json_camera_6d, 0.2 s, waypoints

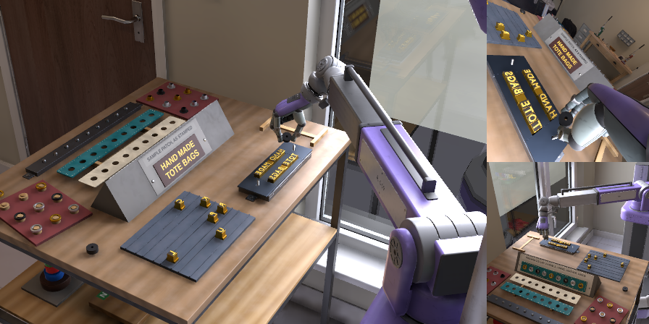R 120 -70 1835, -1 84 54, -99 -7 9, 19, tips 14 29 121, 24 64 122, 7 62 122, -8 29 64, -17 31 56. Base. Camera 1021, 1 -83 -55
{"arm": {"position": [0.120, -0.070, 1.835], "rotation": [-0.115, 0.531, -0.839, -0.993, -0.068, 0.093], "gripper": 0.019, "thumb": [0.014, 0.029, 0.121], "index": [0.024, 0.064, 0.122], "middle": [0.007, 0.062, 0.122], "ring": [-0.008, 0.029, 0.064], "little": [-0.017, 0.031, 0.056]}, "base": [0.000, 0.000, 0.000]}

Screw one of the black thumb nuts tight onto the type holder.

{"arm": {"position": [0.092, -0.070, 1.833], "rotation": [-0.114, 0.493, -0.862, -0.993, -0.064, 0.095], "gripper": 0.004, "thumb": [0.016, 0.042, 0.117], "index": [0.023, 0.058, 0.121], "middle": [0.007, 0.058, 0.121], "ring": [-0.008, 0.029, 0.062], "little": [-0.016, 0.031, 0.057]}, "base": [0.000, 0.000, 0.000]}
